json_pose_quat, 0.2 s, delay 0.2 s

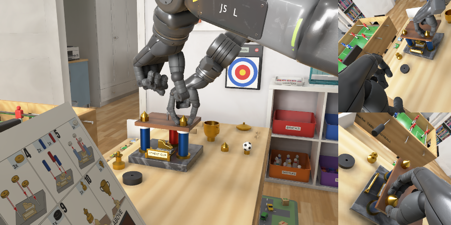R 517 -241 883, 0 1 -100, 92 -39 -1, 19, tips 14 29 124, 24 62 125, 6 63 124, -10 40 64, -21 39 58. L 569 25 1000, -12 -7 -99, -49 87 0, 28, tips 16 -17 107, 16 -76 108, 6 -44 74, -10 -40 66, -21 -39 60. Base. Camera 596 604 1125, -4 -97 -25, -100 5 0
{"right": {"position": [0.517, -0.241, 0.883], "rotation": [0.004, -0.834, -0.551, -0.002], "gripper": 0.019, "thumb": [0.014, 0.029, 0.124], "index": [0.024, 0.062, 0.125], "middle": [0.006, 0.063, 0.124], "ring": [-0.010, 0.040, 0.064], "little": [-0.021, 0.039, 0.058]}, "left": {"position": [0.569, 0.025, 1.000], "rotation": [0.069, 0.252, -0.965, 0.019], "gripper": 0.028, "thumb": [0.016, -0.017, 0.107], "index": [0.016, -0.076, 0.108], "middle": [0.006, -0.044, 0.074], "ring": [-0.010, -0.040, 0.066], "little": [-0.021, -0.039, 0.060]}, "base": [0.000, 0.000, 0.000]}

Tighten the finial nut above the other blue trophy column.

{"right": {"position": [0.518, -0.241, 0.884], "rotation": [0.003, -0.951, -0.310, 0.002], "gripper": 0.001, "thumb": [0.018, 0.051, 0.116], "index": [0.022, 0.053, 0.122], "middle": [0.005, 0.053, 0.120], "ring": [-0.010, 0.040, 0.060], "little": [-0.020, 0.039, 0.054]}, "left": {"position": [0.569, 0.026, 1.000], "gripper": 0.027}}
